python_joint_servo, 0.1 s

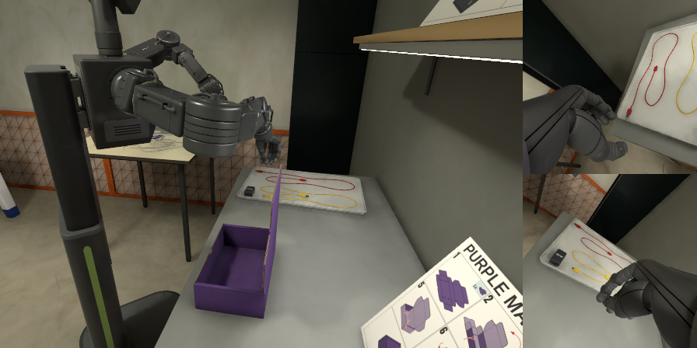R joints 68 87 -77 135 68 -50 25, 410 -256 1051, 0 0 -100, 87 50 0, 0, tips 13 45 101, 23 43 104, 4 38 101, -10 42 102, -23 44 92. L joints 116 32 -127 122 57 -62 112, 491 92 1052, -2 -9 -100, -99 -14 3, 34, tips 12 -16 105, 17 -63 106, 4 -63 105, -10 -63 102, -23 -64 92. Torso joints 811. Base. Camera -89 -977 1392, 51 76 -40, 83 -55 3
right.servo_j([1.185, 1.510, -1.341, 2.359, 1.185, -0.875, 0.432])
right.gripper.move(0.000)
right.move_thumb(0.013, 0.045, 0.101)
right.move_index(0.023, 0.043, 0.104)
right.move_middle(0.004, 0.038, 0.101)
right.move_ring(-0.010, 0.042, 0.102)
right.move_little(-0.023, 0.044, 0.092)
left.servo_j([2.020, 0.558, -2.217, 2.132, 0.991, -1.075, 1.949])
left.gripper.move(0.034)
left.move_thumb(0.012, -0.016, 0.105)
left.move_index(0.017, -0.063, 0.106)
left.move_middle(0.004, -0.063, 0.105)
left.move_ring(-0.010, -0.063, 0.102)
left.move_little(-0.023, -0.064, 0.092)
torso.move(0.811)
base.move(0.000, 0.000, 0.000)

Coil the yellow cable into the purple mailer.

right.servo_j([1.184, 1.515, -1.342, 2.360, 1.187, -0.871, 0.429])
right.move_thumb(0.009, 0.037, 0.104)
right.move_index(0.023, 0.044, 0.104)
right.move_middle(0.003, 0.041, 0.103)
right.move_little(-0.023, 0.043, 0.092)
left.servo_j([2.020, 0.555, -2.216, 2.132, 0.992, -1.078, 1.951])
left.move_thumb(0.013, -0.016, 0.105)
left.move_middle(0.004, -0.062, 0.105)
left.move_little(-0.023, -0.065, 0.092)
base.move(0.003, 0.002, 0.020)
